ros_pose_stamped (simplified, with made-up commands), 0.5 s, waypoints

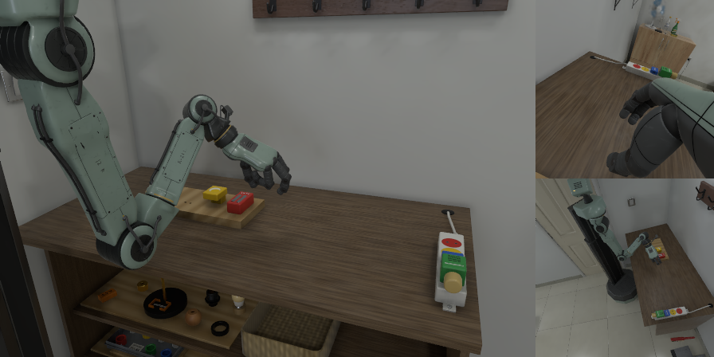R 504 202 939, 24 25 -94, 75 -66 2, 62, tips 19 16 148, 30 97 150, 8 97 150, -13 48 80. Base. Camera 223 -778 1347, 26 90 -36, 96 -29 -3
pose: {position: {x: 0.5044, y: 0.2016, z: 0.9391}, orientation: {x: -0.895, y: -0.409, z: -0.165, w: 0.067}}
gripper: {position: 0.0621}
thumb: {thumb_x: 0.0191, thumb_y: 0.0155, thumb_z: 0.1482}
index: {index_x: 0.0303, index_y: 0.0965, index_z: 0.1496}
middle: {middle_x: 0.0079, middle_y: 0.0968, middle_z: 0.1497}
ring: {ring_x: -0.0133, ring_y: 0.0482, ring_z: 0.0799}
base: {forward: 0.0000, left: 0.0000, turn_left: 0.000}

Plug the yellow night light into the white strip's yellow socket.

pose: {position: {x: 0.3730, y: 0.3534, z: 0.9297}, orientation: {x: -0.872, y: -0.398, z: -0.259, w: 0.119}}
gripper: {position: 0.0623}
thumb: {thumb_x: 0.0192, thumb_y: 0.0153, thumb_z: 0.1482}
index: {index_x: 0.0303, index_y: 0.0967, index_z: 0.1496}
middle: {middle_x: 0.0078, middle_y: 0.0970, middle_z: 0.1497}
ring: {ring_x: -0.0133, ring_y: 0.0482, ring_z: 0.0800}
